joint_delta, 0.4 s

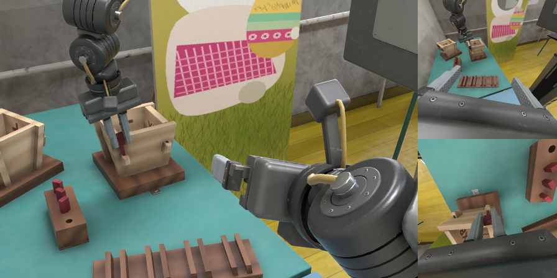R joints 99 36 -126 86 -68 14 -137, 523 -371 146, -15 -6 -99, 98 8 -16, 18. L joints 64 47 -55 104 -59 36 -142, 477 133 341, -19 -91 -37, -92 30 -26, 110. Torso joints 779. Base. Camera 719 486 617, -37 -79 -48, -90 43 0

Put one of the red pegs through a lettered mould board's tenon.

R455504490474536483480482 L504494498495498499502500 T499 B500500500
